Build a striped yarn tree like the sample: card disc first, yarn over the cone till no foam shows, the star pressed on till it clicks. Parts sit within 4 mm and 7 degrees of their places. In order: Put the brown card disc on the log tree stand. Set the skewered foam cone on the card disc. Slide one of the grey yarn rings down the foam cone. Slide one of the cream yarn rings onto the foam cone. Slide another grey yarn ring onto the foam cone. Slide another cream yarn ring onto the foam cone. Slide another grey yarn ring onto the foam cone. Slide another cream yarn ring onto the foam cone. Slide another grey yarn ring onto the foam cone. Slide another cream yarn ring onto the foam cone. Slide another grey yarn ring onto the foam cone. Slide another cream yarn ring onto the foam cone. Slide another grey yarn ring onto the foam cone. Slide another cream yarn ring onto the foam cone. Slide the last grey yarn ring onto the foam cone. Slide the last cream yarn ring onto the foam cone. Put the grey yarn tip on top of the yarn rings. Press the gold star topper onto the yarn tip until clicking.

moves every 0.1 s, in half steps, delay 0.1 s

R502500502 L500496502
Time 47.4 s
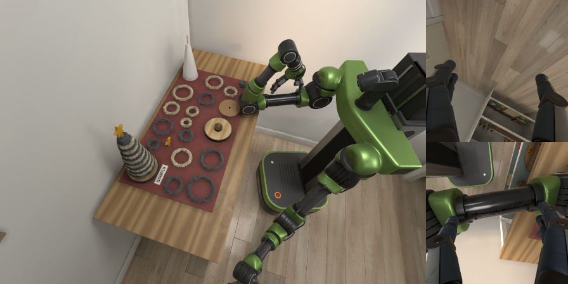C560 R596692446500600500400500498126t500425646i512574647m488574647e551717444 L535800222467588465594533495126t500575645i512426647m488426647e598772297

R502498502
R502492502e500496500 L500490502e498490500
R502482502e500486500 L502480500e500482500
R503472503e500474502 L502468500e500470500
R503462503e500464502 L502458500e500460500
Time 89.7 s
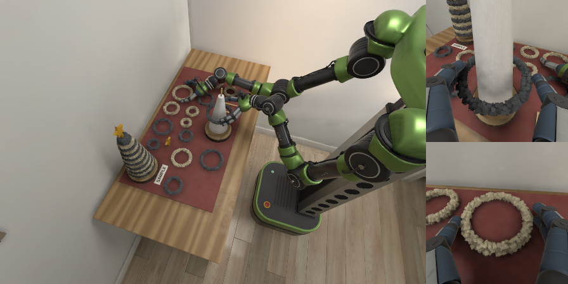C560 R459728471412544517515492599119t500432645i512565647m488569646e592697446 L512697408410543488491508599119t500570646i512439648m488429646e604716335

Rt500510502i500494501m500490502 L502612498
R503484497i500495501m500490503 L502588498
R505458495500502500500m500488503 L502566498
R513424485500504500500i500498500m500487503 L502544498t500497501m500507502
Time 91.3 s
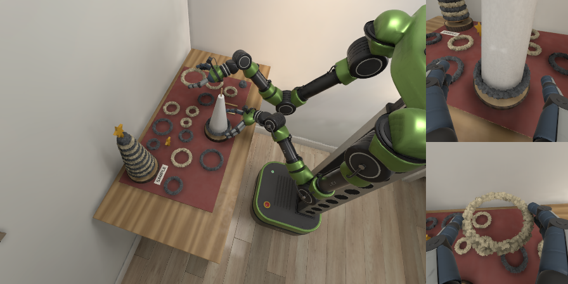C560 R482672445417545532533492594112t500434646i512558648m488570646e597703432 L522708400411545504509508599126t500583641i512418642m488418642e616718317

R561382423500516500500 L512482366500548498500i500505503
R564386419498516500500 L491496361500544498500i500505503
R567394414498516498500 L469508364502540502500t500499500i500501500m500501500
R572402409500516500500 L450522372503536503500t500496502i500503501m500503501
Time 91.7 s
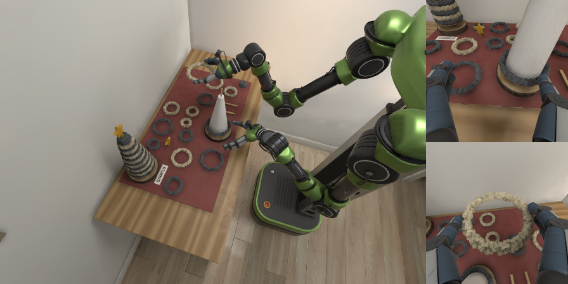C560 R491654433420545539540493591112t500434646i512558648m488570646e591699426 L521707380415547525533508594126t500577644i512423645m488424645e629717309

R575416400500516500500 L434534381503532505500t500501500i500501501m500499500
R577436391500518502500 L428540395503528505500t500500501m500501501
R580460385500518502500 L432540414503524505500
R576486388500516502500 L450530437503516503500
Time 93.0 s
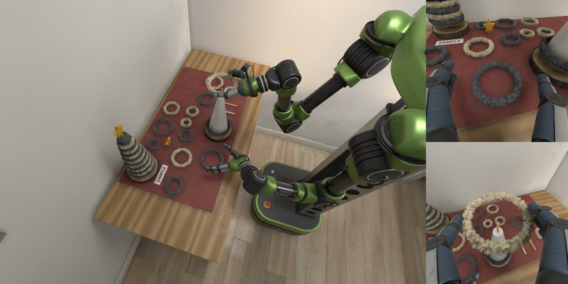C560 R512644404426544551554493584112t500434646i512558648m488570646e593698402 L507716359421544543551507586126t500577645i512424646m488425646e624718317

hold
R503500503 L503498503
Rm500486503 L503498505
hold
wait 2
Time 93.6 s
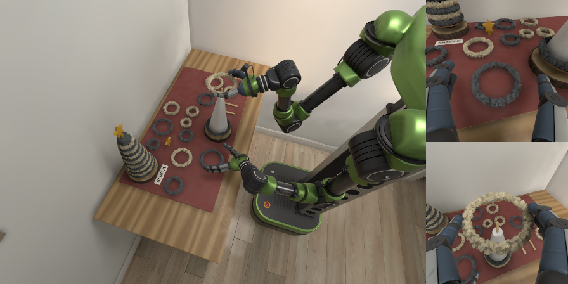C560 R512645404426544551554493584112t500434646i512558648m488569646e593698402 L508715359421544543551507586126t500577645i512424646m488425646e624718317

hold
R504524499500500502500 L497520505
R506550499 L491540506
R506586499 L488556509500502500500
R504610501 L486556509
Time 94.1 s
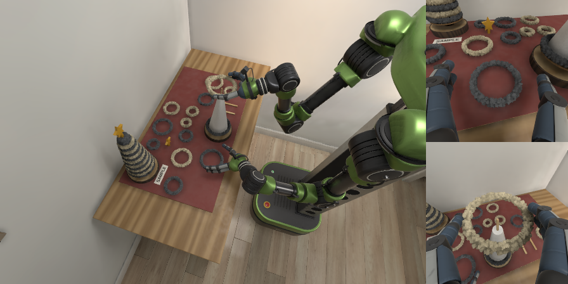C560 R512650404426543551554493584112t500434646i512558648m488569646e598702404 L506720360421544543551507586126t500577645i512424646m488425646e624718317

R502628502 L488548509
R502638502 L491538508t500494501i500506501m500503501
R504642501 L497524505t500486501i500514501m500511501
R504642501 L498514502i500512500m500511501
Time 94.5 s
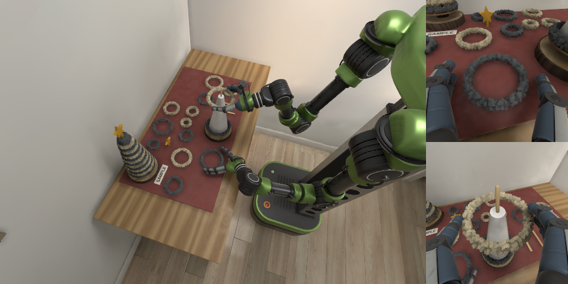C560 R512671404426543551554493584112t500434646i512558648m488569646e614711410 L504727361421544544551507585124t500571646i512431647m488428647e624718317

R504642501 Lt500490499i500510499m500512500
R502640502 Lt500499500i500499500m500502500
R502636502 Lt500496502i500500501m500504502
R502628502 Lt500493503i500502502m500506503
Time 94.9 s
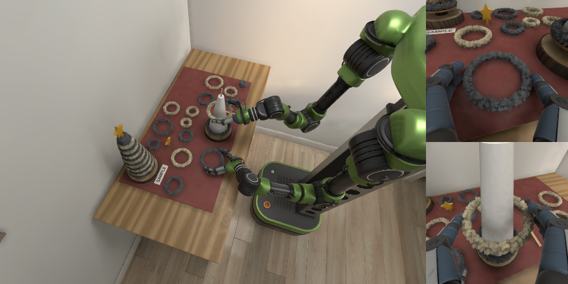C560 R512692404426543551554493584112t500434646i512558648m488569646e629716416 L504728361421544544551507585113t500565646i512437647m488434646e624718317

R504612501
R504594501 Lt500492501i500505501m500509502
R502570500 Li500504500m500510502
R502550500t500505501m500489503
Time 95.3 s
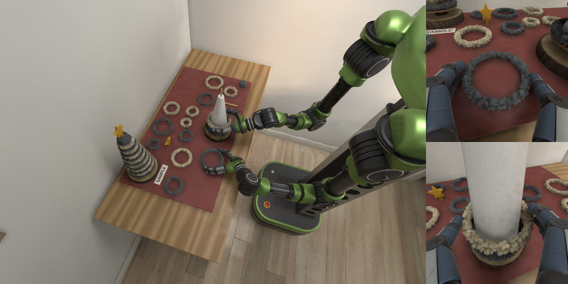C560 R512708404426543551554493584112t500434646i512558648m488569646e637718419 L504728361421544544551507585108t500563646i512442648m488434647e624718317

R502530500t500502500m500496501
R502516500t500499500i500501500m500501500 Lt500493501i500501500m500511502
Rt500498500i500503500m500502500
R502502500t500497500i500504500m500503500
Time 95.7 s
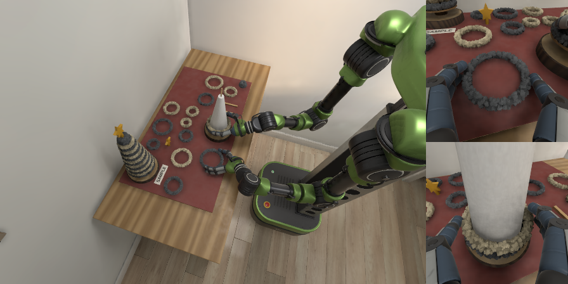C560 R512712404426543551554493584116t500432645i512559648m488571646e638718420 L504728361421544544551507585107t500563646i512444648m488434647e624718317

R504500499t500496500i500505500m500504500
R505496497t500489498i500516497m500510496
R511472494t500490497i500516496m500507497
R514442491i500513496m500504499 L502494502
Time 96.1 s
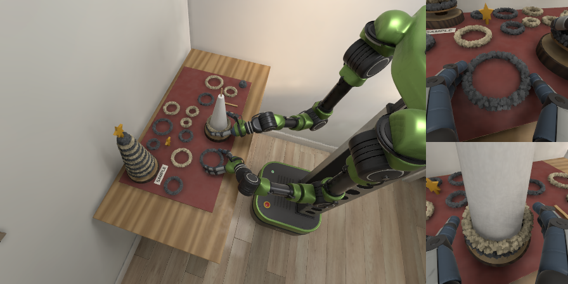C560 R513712403426543551554493584126t500423644i512573647m488579644e638718420 L504728361421544544551507585107t500563646i512444648m488434647e624718317

R507406494500502498500 L502472502
R494380501497504497500 L501442504500498500500
R480362510497504495500t500499500m500499500 L498406511500494500500
R472356520497504495500t500501501i500496502m500493503 L496380519500490500500
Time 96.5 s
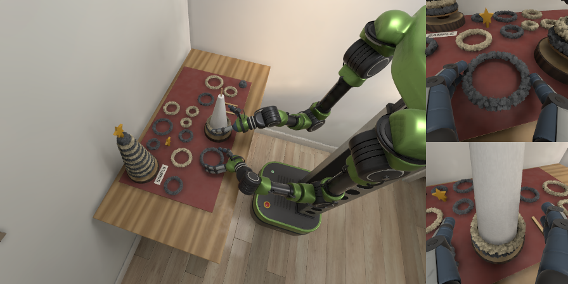C560 R512696403427545552555493583126t500420642i512578644m488580644e630717416 L504721362421544543551507586107t500563646i512444648m488434647e622718317

R465354528497504495500t500503502i500495503 L494364528498488500500
R462356535495504495500t500504502i500495502 L495358532500486500500
R460358541495504495500t500504502 L493354534500484500500
R458362550495504495500t500502501i500498501 L493354534500484498500
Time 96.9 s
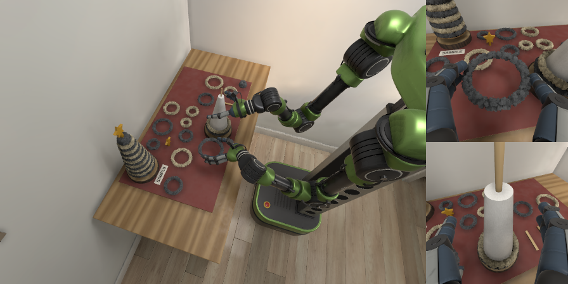C560 R506674408429548552556493582126t500423644i512573647m488574647e611710411 L503701366418545537544508589107t500563646i512444648m488434647e614718318

R457370565497504495500t500505502i500496502m500496502 L493354534500484498500
R458384581497502495500t500503501i500499500m500499500 L495354532500482498500
R465418604497502495500t500501500i500501499 L495354532500482500500
R473454622i500502499 L497354531500482500500
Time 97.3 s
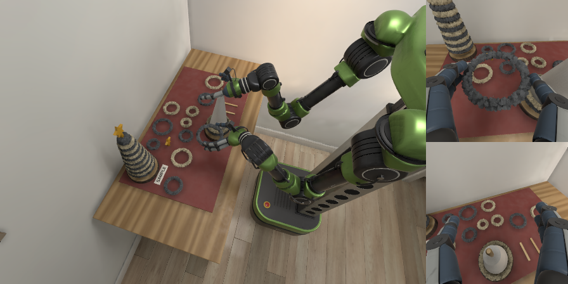C560 R499656419432551552557493582126t500427646i512571647m488572647e592700413 L501679371416546529536508593107t500563646i512444648m488434647e597716323

R487502632498500498500t500499500 L499354535500482500500
R498540633m500501500 L503356540500480500500
R509572627500498500500 L509360553500478500500
R515588619502498502500 L518370566500476502500
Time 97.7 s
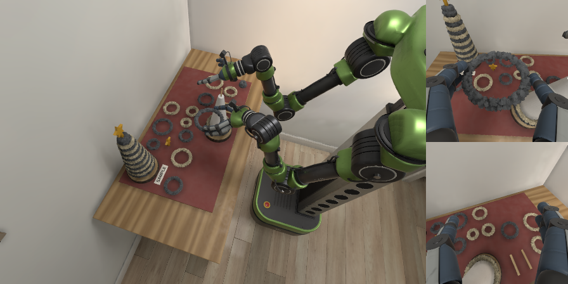C560 R497659439432552552557493582126t500426646i512573647m488573647e593701424 L500657376414546520527508596107t500563646i512444648m488434647e577708334

R520598612503498503500 L531392587502474502500
R523604608503498503500 L543420605503472503500
R525606605503498505500 L552454620501472504500
R528610600503496505500 L557482623501474504500
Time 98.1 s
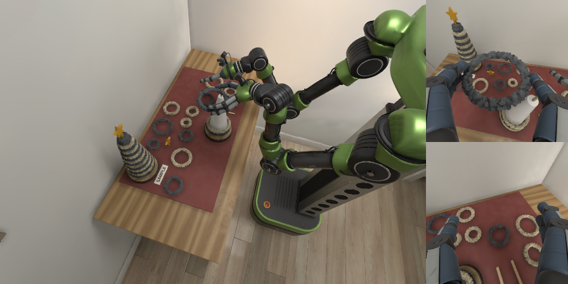C560 R499675456431551552556493582126t500426646i512573647m488573647e606708431 L505643391411545508513507599107t500563646i512444648m488434647e571699354

R529610598 L555502611501478504500
R529610598503498505500 L546512590501484504500
R529612596503498505500 L531512557
R529612596505498505500
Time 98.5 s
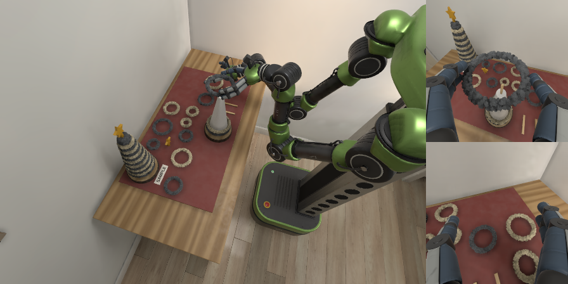C560 R503692471429548551555493583126t500426646i512573647m488573647e619714434 L512644406410544499503507600107t500563646i512444648m488434647e581698364

R530612594505498505500 L508504509
R530608592505498505500
R527594580 L502500500500500500500
R523578567503498503500
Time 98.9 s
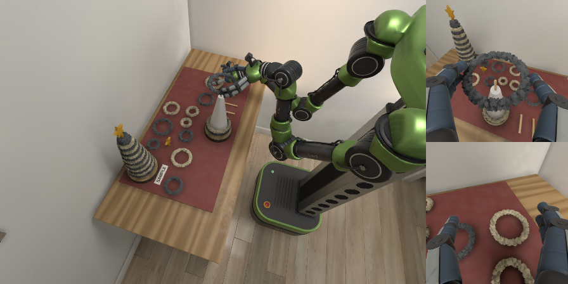C560 R507709486427545551554492584126t500426646i512573647m488573647e628716434 L513644408410543499502507600107t500563646i512444648m488434647e582698365

R516550544 L502498498
hold
hold
hold
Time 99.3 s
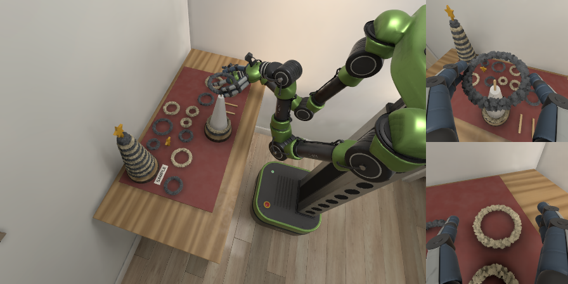C560 R509715492426544551553492584126t500426646i512573647m488573647e630716435 L513644408410544498502507600107t500563646i512444648m488434647e582698365

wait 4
R499496496 L501500496
R499496494 L501500494
hold
L501498494
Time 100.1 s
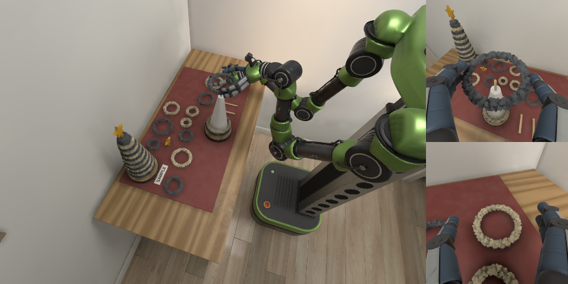C560 R509715491426544551553492584126t500426646i512573647m488573647e629716434 L513644408410544499502507600107t500563646i512444648m488434647e582698364

hold
hold
hold
R497518503 L501526496
R491540506 L501558496
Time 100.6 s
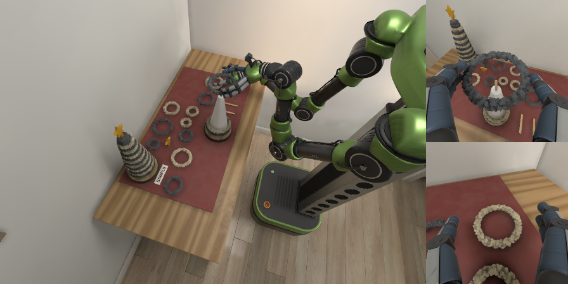C560 R508716491426544551553492584126t500426646i512573647m488573647e629716434 L513645407410543499502507600107t500563646i512444648m488434647e582699364

R488556509 L501598496
R486556509 L503626495
R489548506 L503642495
R491536504t500504500i500496500m500496500 L503652495
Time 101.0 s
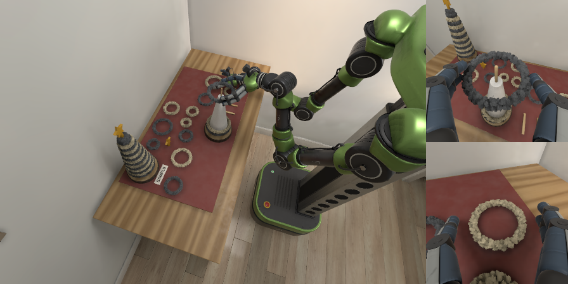C560 R506724493426544551553492584126t500426646i512573647m488573647e629716435 L513662407410544498502508600107t500563646i512444648m488434647e590708352

R495524503t500512500i500488500m500489500 L503654497
R498514500m500489500 L502654498500500500500
Rt500510499i500489499m500490499 L502650498
Rt500501500i500499500m500500499 L502644498
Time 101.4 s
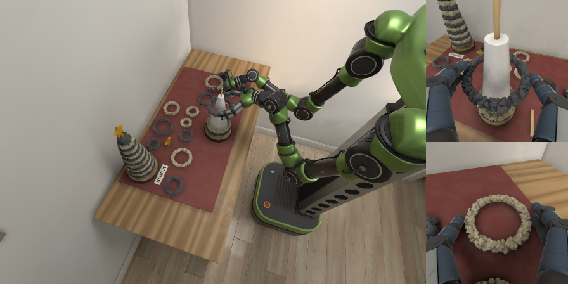C560 R505728493426544551553492584107t500437646i512560647m488562647e629716435 L512685407410544498502508600107t500563646i512444648m488434647e601715337

Rt500503501i500499501m500498501 L503628497
Rt500506502i500498501m500494502 L503608497
Rt500507502i500496501m500493502 L503582497
Rt500508501i500494500m500491501 L502560498t500494501m500508501
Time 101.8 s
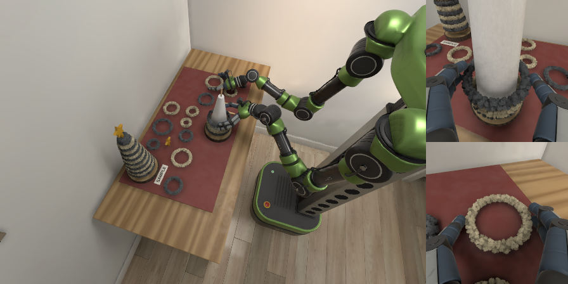C560 R505728493426544551553492584105t500439646i512558648m488563647e629716435 L513703407410544498502508600107t500563646i512444648m488434647e608717329

Rm500490501 L502538498t500498501m500503501
Ri500497500 Lt500501500i500499500m500499500
Rt500507500i500497500m500487501 Lt500502500i500497500m500498500
Rm500486502 Lt500503500i500496500m500497500
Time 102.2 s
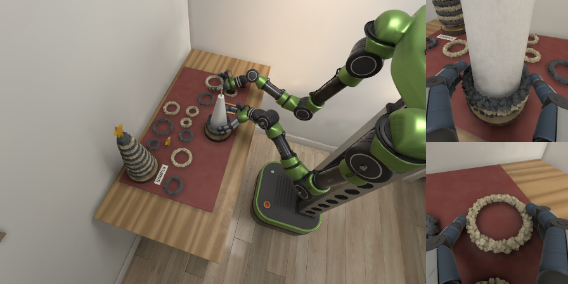C560 R505728493426544551553492584101t500441646i512554648m488564646e629716435 L513708407410544498502508600110t500565646i512443648m488432646e609718327

L502500500t500504500i500495500m500496500
R502494498 L506494499t500512498i500485498m500490497
R501470494 L516472501500500498500i500485498m500493499
R501438487 L523442501499502496500i500488497m500496499
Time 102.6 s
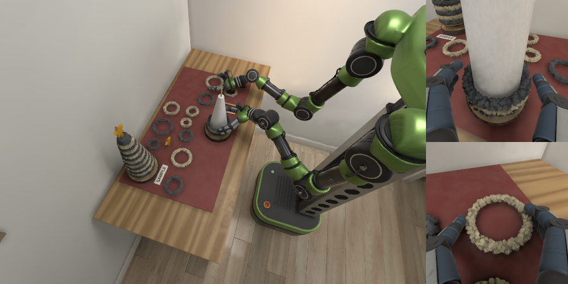C560 R505727493426544551553492584100t500440646i512552648m488563646e629716435 L513708407410544498502508600126t500575645i512430647m488424645e609718327

R503404469 L515404505500504492500i500494498
R505384448 L501376506499508488500
R505374427 L481358508501510485500
R506374415 L467352507499512484500t500498502i500503501m500503502
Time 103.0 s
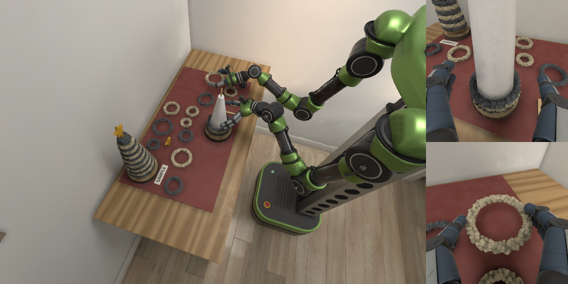C560 R506712487426544551553492584100t500440646i512552648m488563646e628716434 L514692408413548501505508600126t500578644i512424645m488423645e603716335

R507374409 L452352504498514482500t500497502i500504501m500504502
R508376404t500509501i500498500m500486502 L440354498498514480500t500495501
R508376404 L427360491498514480500
R508378402 L413372484498514480500t500496501i500504501m500502501
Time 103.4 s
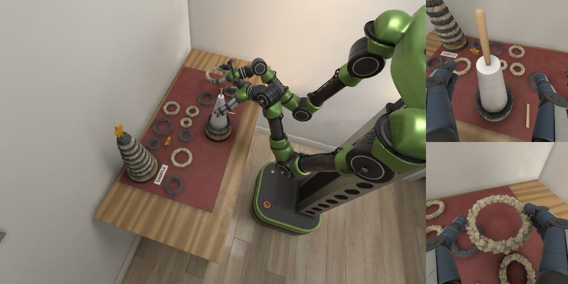C560 R507693473426544551553492584099t500441646i512551647m488563646e624715433 L506670409418557507513507599126t500573646i512428646m488427647e584706351

R508378402 L393398476498516482500t500499500i500502500m500503500
R508378402 L377426469499516484500t500497501i500503501m500502501
R507378400 L368472467499516486500t500500499i500499500m500501500
R509380400 L367516469498514490500i500499500
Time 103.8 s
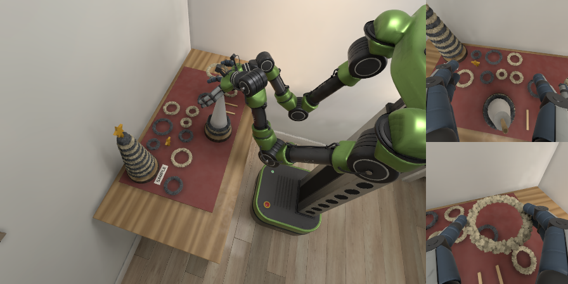C560 R508674458426544551553492584099t500441645i512551647m488563646e615712431 L488657406424564512522507597124t500570646i512431647m488429647e564693355

R508382396500500498500 L375558478499512494500m500501499
R510386394 L385586488500510498500
R509390390 L397606498502508502500
R510396385 L407618506503508503500
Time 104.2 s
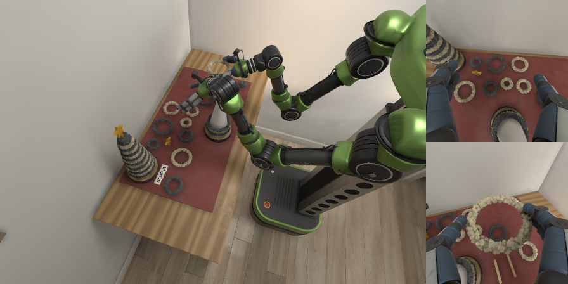C560 R509657442426544551553492584099t500441645i512551647m488563646e601706426 L469668403427567516528507596124t500571645i512430647m488430647e558691349

R510406377 L414626510503506505500
R509420369 L419630513501506506500
R509444361500500502500 L423634514501504506500
R509468359 L424634516502504508500
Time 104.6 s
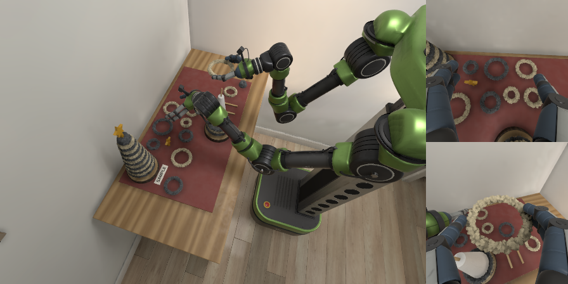C560 R510644423426545551553492584099t500441645i512551647m488563646e590698414 L456687405427565519531507595125t500572645i512430647m488430646e559694345

R510492373 L426634516502504508500
R508508396 L430630515502504508500
R506512431500500502500 L437616513501504506500
L449596511501504504500
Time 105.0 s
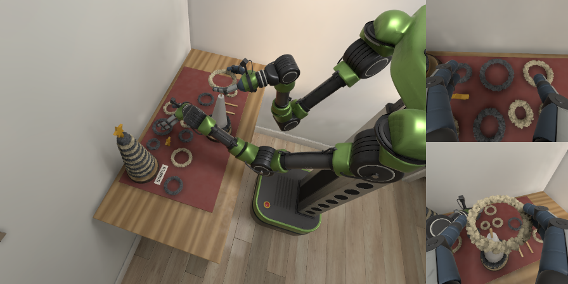C560 R511644405426544551554492584099t500441645i512551647m488563646e592698403 L444707407425563522533507594125t500572645i512430647m488430646e557692344

L467564507
hold
hold
hold
